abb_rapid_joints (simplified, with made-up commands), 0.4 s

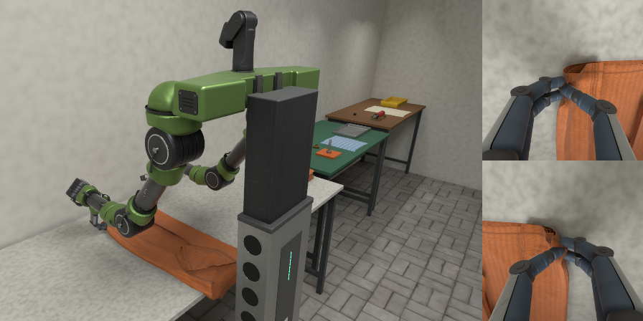R joints 0 30 64 46 -92 82, 670 -126 834, 13 11 -98, 14 -99 -9, 0, tips 0 -5 142, 12 6 144, -12 6 144. L joints 0 29 67 46 -92 84, 664 128 835, 14 -11 -98, -11 -99 9, 0, tips 0 6 141, 12 -5 143, -12 -5 143. Torso joints 624. Base. Camera -589 820 1670, 56 -74 -36, -79 -61 3
T_ROB_R: MoveAbsJ [-0.1,30.4,63.9,45.9,-92.2,81.8], v10, fine, tool0;
T_ROB_R: g_MoveTo 0.0;
T_ROB_R: Set_thumb [0.0,-5.1,141.6];
T_ROB_R: Set_index [11.5,5.5,144.3];
T_ROB_R: Set_middle [-11.5,6.1,144.1];
T_ROB_L: MoveAbsJ [0.2,28.7,66.8,45.9,-91.8,83.6], v10, fine, tool0;
T_ROB_L: g_MoveTo 0.0;
T_ROB_L: Set_thumb [0.0,5.6,141.3];
T_ROB_L: Set_index [11.5,-5.2,143.3];
T_ROB_L: Set_middle [-11.5,-5.0,143.0];
Set_torso [624.2];
Set_base [0.0,0.0,0.0];

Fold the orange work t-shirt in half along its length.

T_ROB_R: MoveAbsJ [1.2,22.3,80.2,49.1,-92.3,76.3], v200, fine, tool0;
T_ROB_R: Set_thumb [0.0,19.1,125.8];
T_ROB_R: Set_index [11.5,-15.2,133.0];
T_ROB_R: Set_middle [-11.5,-14.1,132.9];
T_ROB_L: MoveAbsJ [1.5,20.8,82.4,49.0,-91.6,77.7], v200, fine, tool0;
T_ROB_L: Set_thumb [0.0,-16.2,127.3];
T_ROB_L: Set_index [11.5,12.4,134.1];
T_ROB_L: Set_middle [-11.5,11.4,134.7];
